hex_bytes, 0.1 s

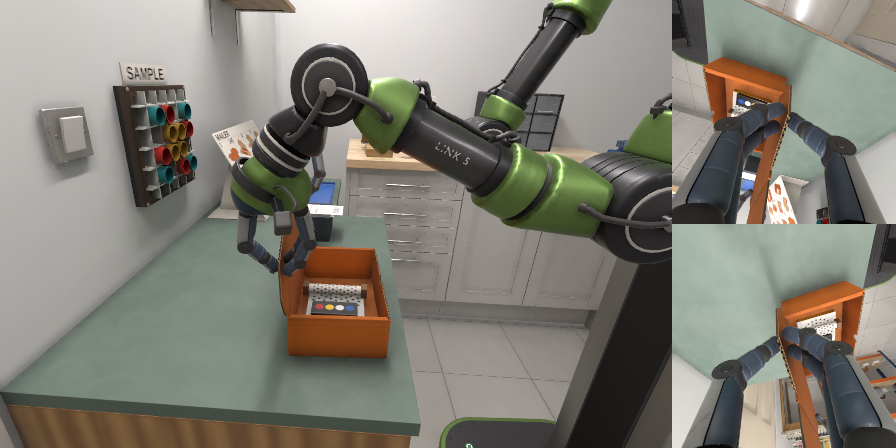R -65 226 738, 2 97 -24, 98 -8 -21, 1, tips 0 -10 146, 12 7 147, -12 10 148. L -67 226 418, 3 97 24, -98 8 -19, 2, tips 0 10 146, 12 -8 147, -12 -11 147. Base. Camera 1240, 1 38 93, 100 -3 0

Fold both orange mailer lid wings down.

7FE7FC7FE800800800FFF8008567C98007BC7DA8007B77D8800800800800800800FFF8007A37D68008257DB8008537E4800800800
